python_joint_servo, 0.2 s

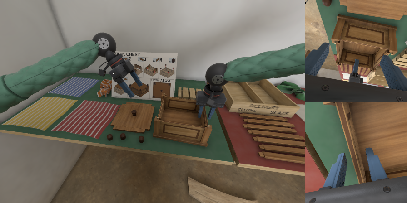R joints -40 121 34 133 101 -67 79, 560 -315 84, -1 0 -100, 34 94 0, 34. L joints 81 38 -67 113 112 -83 -37, 644 0 207, -23 -50 -83, 92 -39 -2, 90. Torso joints 529. Camera 148 -13 503, 79 -10 -60, -13 -99 0
right.servo_j([-0.702, 2.118, 0.596, 2.316, 1.763, -1.164, 1.387])
right.gripper.move(0.034)
left.servo_j([1.418, 0.665, -1.169, 1.975, 1.946, -1.443, -0.642])
left.gripper.move(0.090)
torso.move(0.529)

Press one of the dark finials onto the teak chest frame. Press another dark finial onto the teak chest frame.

right.servo_j([-0.683, 2.114, 0.607, 2.313, 1.787, -1.184, 1.376])
left.servo_j([1.436, 0.714, -1.203, 2.045, 1.881, -1.452, -0.519])
left.gripper.move(0.086)
